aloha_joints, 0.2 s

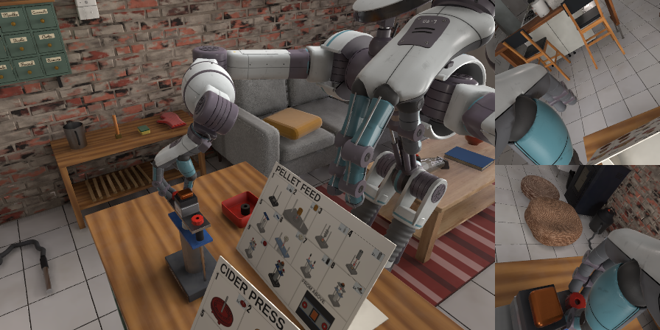R joints 117 24 -91 96 -121 103 -72, 782 -18 249, 1 0 -100, 77 -64 0, 20, tips 22 38 153, 32 80 152, 10 77 155. L joints 122 67 -53 92 73 -103 28, 678 524 577, 0 0 -100, -98 -19 0, 119, tips 21 14 152, 30 -130 154, 6 -130 154. Torso joints 478. Base. Camera 989 773 793, -40 -76 -51, -87 48 -3
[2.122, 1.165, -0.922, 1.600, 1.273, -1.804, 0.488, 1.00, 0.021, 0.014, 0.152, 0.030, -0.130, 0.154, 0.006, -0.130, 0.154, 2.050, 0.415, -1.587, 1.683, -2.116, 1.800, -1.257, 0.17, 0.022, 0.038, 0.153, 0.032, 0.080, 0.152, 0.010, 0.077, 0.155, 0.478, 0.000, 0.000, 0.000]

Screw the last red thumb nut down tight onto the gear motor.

[2.122, 1.165, -0.922, 1.599, 1.273, -1.804, 0.488, 1.00, 0.021, 0.014, 0.152, 0.030, -0.130, 0.154, 0.006, -0.130, 0.154, 2.049, 0.415, -1.586, 1.680, -2.116, 1.800, -1.256, 0.18, 0.022, 0.038, 0.152, 0.032, 0.082, 0.152, 0.009, 0.078, 0.155, 0.478, 0.000, 0.000, 0.000]
